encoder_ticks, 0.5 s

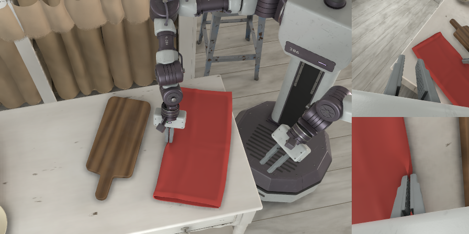R joints 97 52 -117 100 -49 -7 -70, 564 -296 782, 31 14 -94, 43 -90 0, 4. L joints 110 31 -106 130 -61 -39 -19, 558 61 968, 71 -29 -64, -38 -93 0, 24. Torso joints 639. Camera 1166 153 2175, -43 -30 -85, -55 83 -1
3149,2644,714,3184,1491,1968,1251,4,3294,2402,847,3526,1356,1603,1837,24,639

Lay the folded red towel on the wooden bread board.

3170,2661,721,3185,1479,1982,1245,0,3295,2401,847,3527,1355,1603,1839,24,639
